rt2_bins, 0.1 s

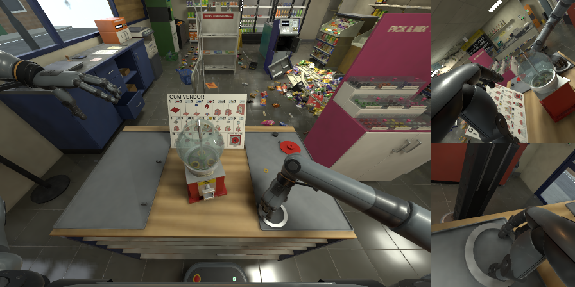R 340 -228 22, -8 -8 -99, -61 79 -2, 30, tips 17 14 124, 26 78 125, 6 44 75, -13 40 67. L 520 361 383, 8 -40 -91, -19 90 -40, 96, tips 17 18 119, 30 -111 122, 6 -112 122, -18 -112 118. Base. Head 0 46. Camera 131 0 625, 70 0 -72, 0 -100 0

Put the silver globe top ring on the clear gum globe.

0 128 128 127 128 128 128 175 128 128 128 128 128 128 128 128 128 128 128 128 128 128 128 128 128 128 0 128 128 128 128 128 128 128 128 128 128 128 128 128 128 128 128 128
